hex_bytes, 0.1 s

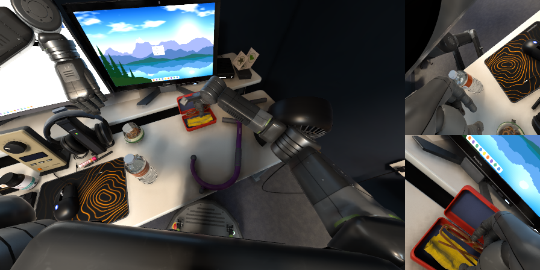R -22 494 466, 0 100 -1, -41 0 91, 24, tips 15 19 124, 15 72 125, 7 45 62, -10 43 56, -22 42 51. L -342 310 311, -7 98 17, -38 -19 91, 8, tips 15 -31 124, 15 -63 125, 6 -43 74, -10 -40 66, -22 -39 60. Base. Camera 584, 0 83 55, 100 1 0

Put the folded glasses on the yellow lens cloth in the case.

7F980A8007FD7FF80CE80800800800800800800800800800800800800800800800800800800800800800EA3800800800800800800800800800800800800800800800800800800
